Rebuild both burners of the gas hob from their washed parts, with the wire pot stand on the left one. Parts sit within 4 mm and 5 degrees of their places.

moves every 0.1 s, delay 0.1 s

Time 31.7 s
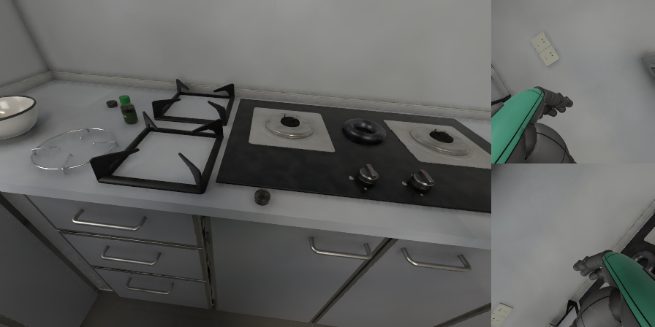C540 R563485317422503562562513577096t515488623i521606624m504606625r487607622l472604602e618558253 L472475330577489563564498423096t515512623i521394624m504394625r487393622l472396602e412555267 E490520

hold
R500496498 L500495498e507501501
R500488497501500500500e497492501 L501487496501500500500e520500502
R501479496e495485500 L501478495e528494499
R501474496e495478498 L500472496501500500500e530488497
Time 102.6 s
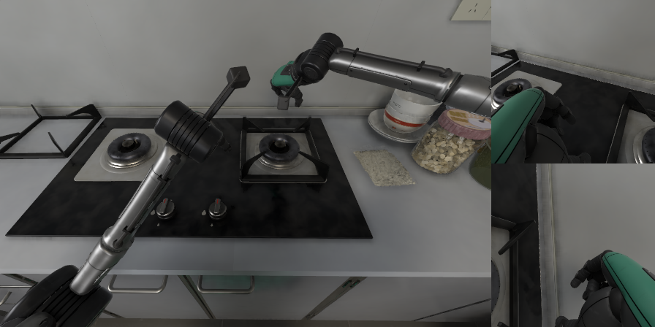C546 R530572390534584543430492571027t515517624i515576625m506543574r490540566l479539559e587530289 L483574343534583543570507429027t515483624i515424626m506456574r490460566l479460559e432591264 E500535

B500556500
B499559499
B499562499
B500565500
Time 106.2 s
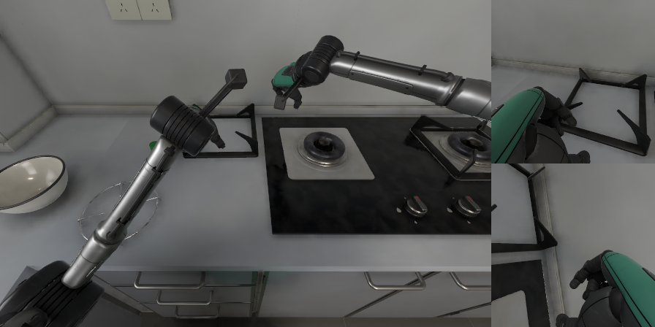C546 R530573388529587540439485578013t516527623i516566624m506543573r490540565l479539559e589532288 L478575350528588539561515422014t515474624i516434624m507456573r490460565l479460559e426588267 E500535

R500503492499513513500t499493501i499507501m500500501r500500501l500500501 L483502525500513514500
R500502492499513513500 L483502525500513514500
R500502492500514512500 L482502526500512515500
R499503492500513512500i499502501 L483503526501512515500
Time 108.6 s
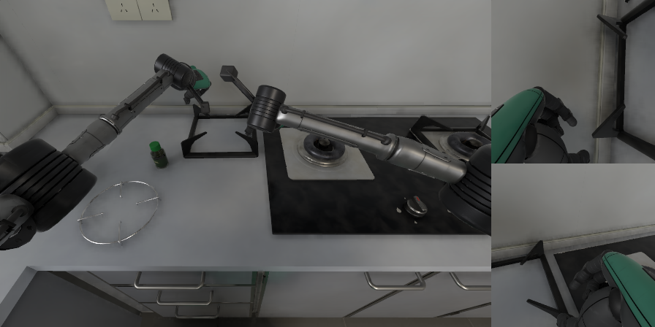C546 R505581368465585540565492575022t515521624i515573626m506543574r490540566l478539559e580552289 L455583412455576547435509424022t515479624i515428626m507456574r490460566l479460560e433552293 E500535

R498500498 L501500502501501502500
R500499499500500500500
hold
hold
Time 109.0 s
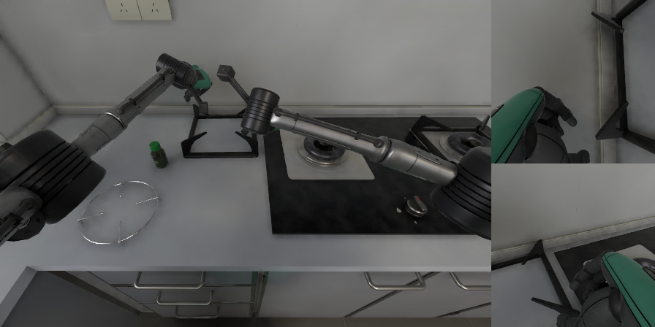C546 R503581368464584541568494573022t515521624i515573626m506543574r490540566l478539559e579552289 L455583414454574549432506427022t515479624i515428626m507456574r490460566l479460560e436550294 E500535

hold
R501510502500501500500 L502510501500501500500
R502520503 L503520501
R502525503 L503525501
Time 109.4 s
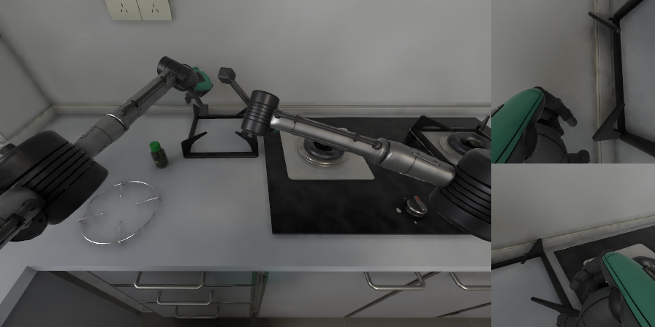C546 R503584368464584541569494572022t515521624i515573626m506543574r490540566l478539559e579553289 L455586415454574549432506427022t515479624i515428626m507456574r490460566l479460560e436550294 E500535

R501523502500501500500 L501523501500500499500
R500518500 L500519500
R500513499500500500500e500502499 L500514500
R500507499 L500507500
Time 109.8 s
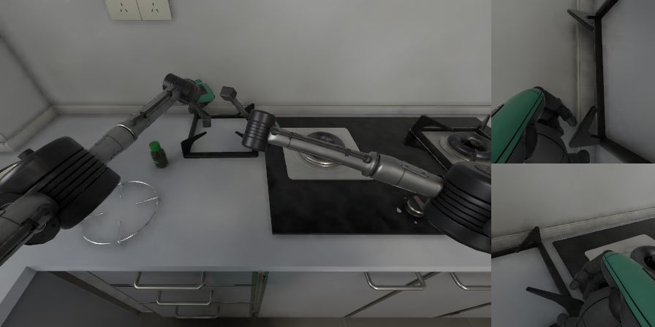C546 R504594369464584541569494572022t515521624i515573626m506543574r490540566l478539559e578557288 L456596415455575549432506427022t515479624i515428626m507456574r490460566l479460560e441552293 E500535

hold
L500500499
hold
hold
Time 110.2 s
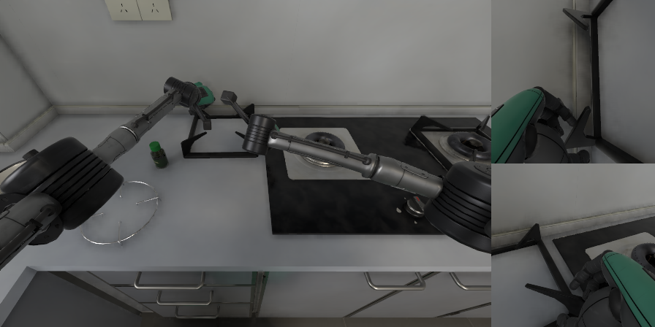C546 R504595369464584541569494572022t515521624i515573626m506543574r490540566l478539559e578557288 L456597415455574549432506427022t515479624i515428626m507456574r490460566l479460560e441552293 E500535

Rt500503501i500496500 Lt500497500i499503500
Rt500505501i500494500 Lt500495500i499506500
Rt500505500i500493500 Lt500495500i500506500
Rt500506500i500493500 Lt500495500i500507500
Rt500506500i500493500 Lt500496500i501507500
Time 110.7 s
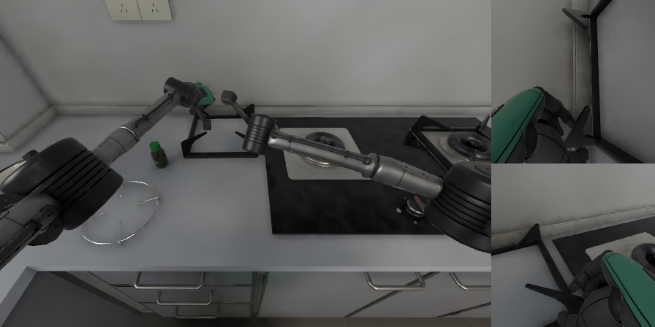C546 R504595369464584541569494572014t515526625i515566626m506543574r490540566l478539559e578557288 L456597415455574549431506427014t515474624i515434626m507456574r490460566l479460560e441553293 E500535

Ri501493500 Lt500496500i501507500
Rt500505500i501493500 Lt500496500i501507500
Rt500505500i501493500 Lt500496500i501506500
Rt500506500i501493500 Lt500495500i501507500
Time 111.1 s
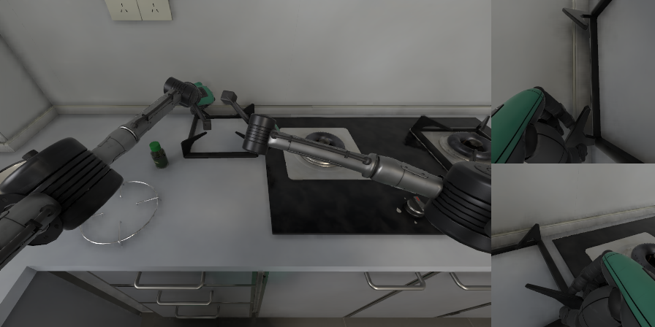C546 R504595369464584541569494572005t515531625i516559626m506543574r490540566l478539559e578557288 L456597415455574549431506427006t515470624i516441626m507456574r490460566l479460560e441553293 E500535

Rt500506499i500498499 Lt500495500i501506499
Rt500506500 Lt500495500i500503499
Rt500505500 Lt500495500
Rt501506498i502490497 Lt500495500
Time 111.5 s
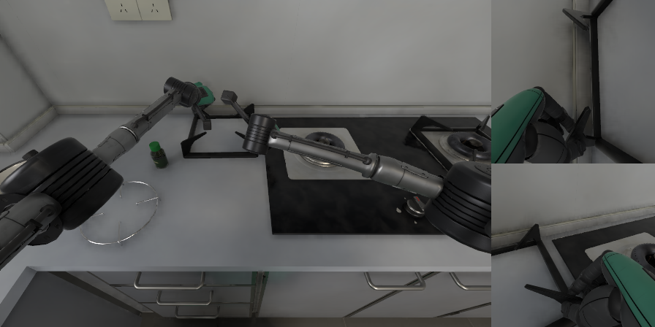C546 R504595369464584541569494572000t515538625i516557626m506543574r490540566l478539559e578557288 L456597415455574549431506427000t515464625i516446626m507456574r490460566l479460560e441553293 E500535

Rt503521490i505474489m500500498r500500498l500500498 Lt501486495i503517494m500500499r500500499l500500499
Rt505534480i508461477m500500497r500500497l501500497 Lt503472486i506532483m500500497r500500497l500500497
Rt505538477i509460473m500500497r500500497 Lt505462477i509542472l501500497
Ri509460474m500500497r500500497l501501497 Lm500500497r500500497
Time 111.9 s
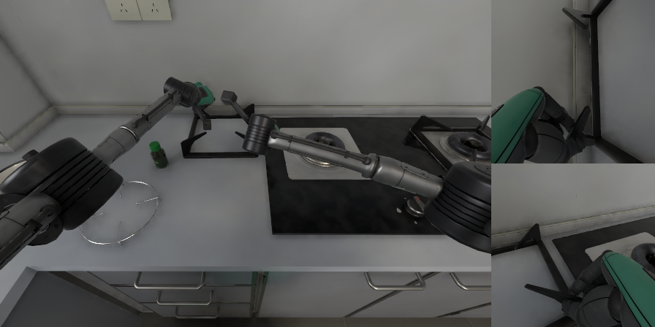C546 R504595369464584541569494572000t515540624i516554625m506543572r490540564l479539558e578557288 L456597415455574549431506427000t515461624i517447626m507456573r490460565l478460559e441553293 E500535

Rm500500497r500500497 Lt506462477i509541472m500500497r500500497l501499498
Rm500500497r500500497l500500498 Lm500500497l501500498
Ri509459473m500500497r500500497l500500498 Lm500500497r500500497l500500498
Lt506463478m500500497l500500498
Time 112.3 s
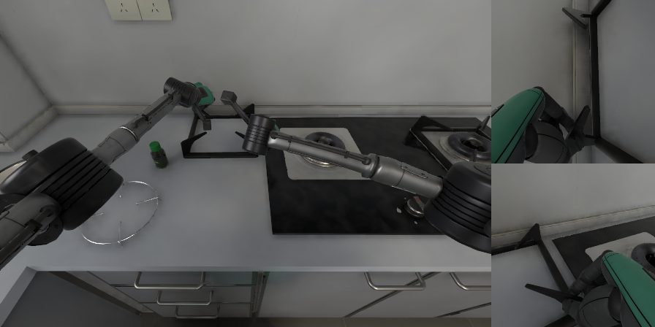C546 R504595369464584541569494572000t515541623i516554626m506544568r490540560l479540554e578557288 L456597415455574549431507428000t515460624i517447626m507456569r490460561l479460555e441553293 E500535

Rm500500497r500501498l500501498 Lm500500497r500499497l500500498
hold
Lm500500497r500499498l500499498
R500498500m500501498r499501499l500501499 L500498499
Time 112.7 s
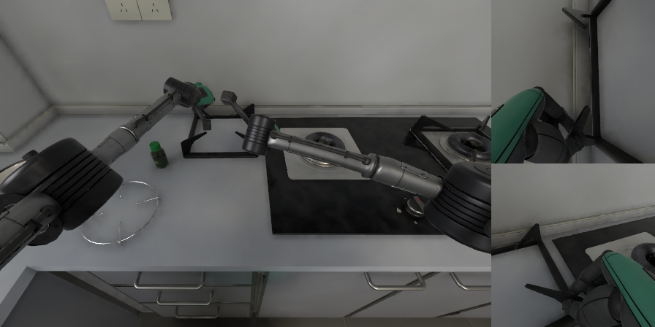C546 R504595369464584541569494572000t515541623i516554626m506544565r490541558l479541552e578557288 L456597415455574549431507428000t515460624i517447626m507456565r490459558l479460553e441553293 E500535

hold
Lm500499499r500499499l500499499
Rr500501499
R500498499 L501498500
R500491499 L501491500r499499499
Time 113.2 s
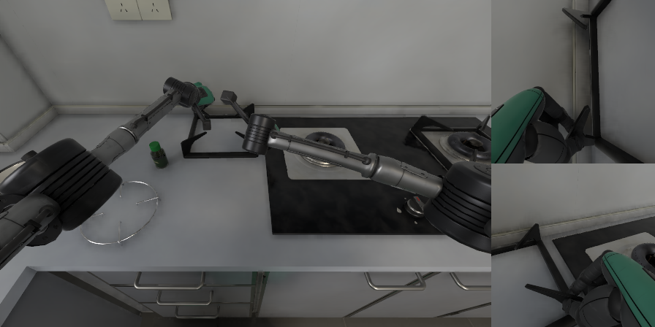C546 R504595369464584541569494572000t515541623i516554626m506545563r490542557l478541551e578557288 L456597415455575549431507427000t515460624i517447626m507455563r490458557l478458551e440553293 E500535

R500480499 L501480499
R501470498 L501470498
R502467495 L503466494
R508471486e512489499 L510470486500501500500
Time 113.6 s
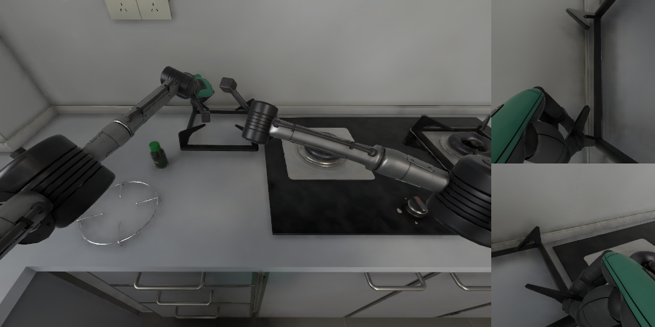C546 R504587368464584541569494572000t515541623i516554626m506545563r490542556l478541551e578555288 L456589414455575549431506428000t515460624i517447626m507455563r489457556l478458551e438551293 E500535

R516478473500501500500e522492494 L518478475
R523484463e530496488 L526485464499501501500e473514491
R527487456500501500500e534498483 L530487458499502501500e476513490
R526490458500502500500e531498482 L529490459e483511491
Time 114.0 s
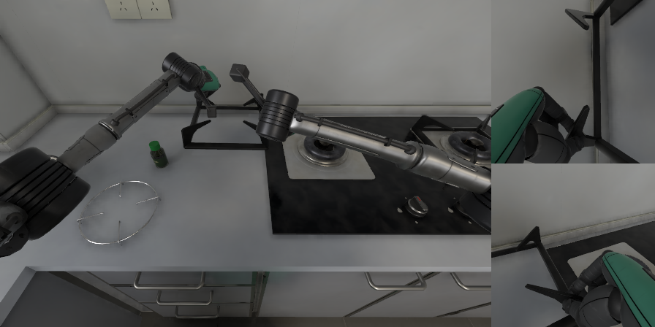C546 R512578357465584542570494571000t515541623i516554626m506545563r490542556l478541551e587552286 L464580403455574550430506429000t515460624i517447626m507455563r489457556l478458551e429555290 E500535

R521493465e524498484 L524492466500501500500e490508493
R513496477e516498489 L516495478
R505498490499500500500 L507498490
hold
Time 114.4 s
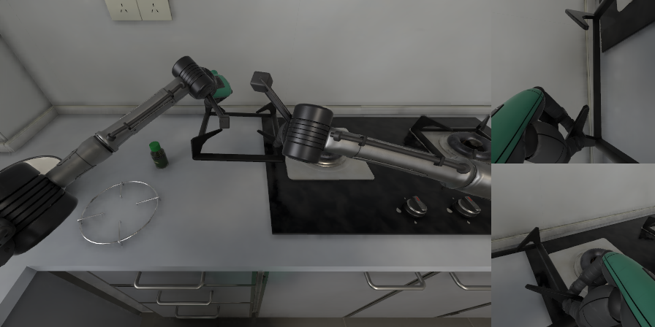C546 R520576345466584543572494569000t515541623i516554626m506545563r490542556l478541551e598551279 L473578392456574551429506430000t515460624i517447626m507455563r489457556l478458551e423559288 E500535

hold
L501497499
B500497500
B500489500
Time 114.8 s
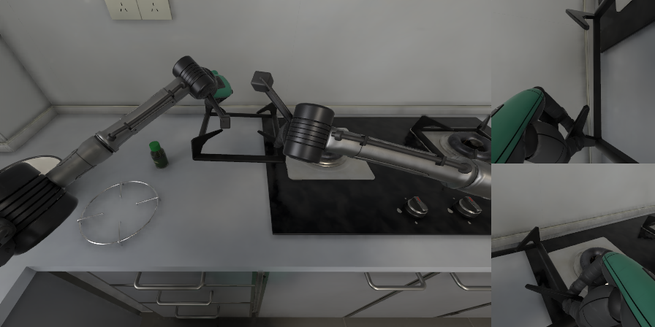C546 R519576345466584542572494569000t515541623i516554626m506545563r490542556l478541551e598551279 L473578392456574551429506430000t515460624i517447626m507455563r489457556l478458551e423559287 E500535

B501478501
B501467502
B501457502
L504497498500500500500 B501449502
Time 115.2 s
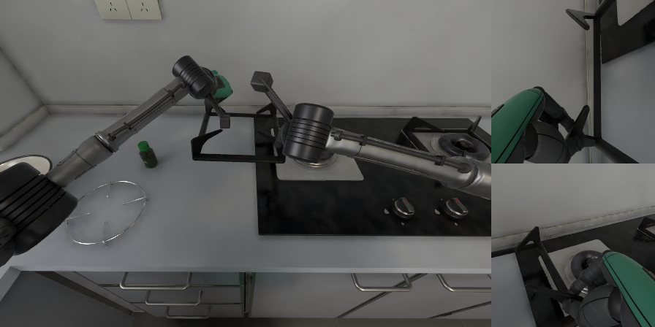C546 R520576345466584542572494569000t515541623i516554626m506545563r490542556l478541551e596551279 L473579392456574550429506430000t515460624i517447626m507455563r489457556l478458551e422559287 E500535

L503497498 B502443502
B502440502
B502439502
B501441502
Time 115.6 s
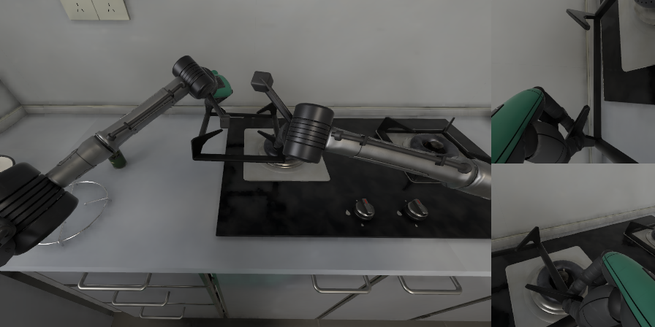C546 R519576345466584542572494569000t515541623i516554626m506545563r490542556l478541551e597551279 L473579392456575550429506430000t515460624i517447626m507455563r489457556l478458551e423559287 E500535

B501445502
B501452502
B501461501
B501471501
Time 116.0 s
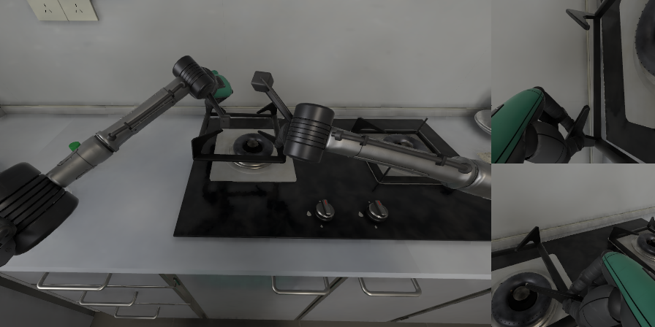C546 R519576345466584542572495569000t515541623i516554626m506545563r490542556l478541551e597551279 L472578392456574550429506430000t515460624i517447626m507455563r489457556l478458551e423559288 E500535

B501483501
hold
hold
hold
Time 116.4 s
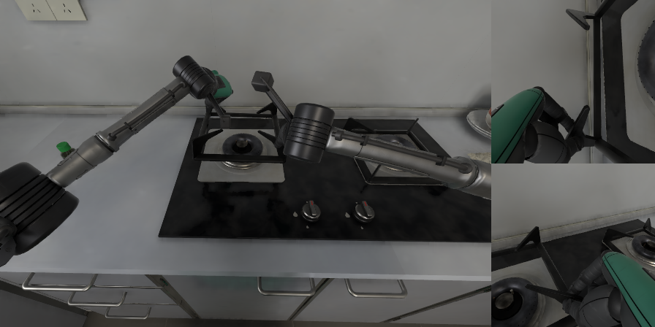C546 R519576345466584542572495569000t515541623i516554626m506545563r490542556l478541551e597551279 L473579392456574550429506430000t515460624i517447626m507455563r489457556l478458551e423559287 E500535

hold
R502498499
hold
hold
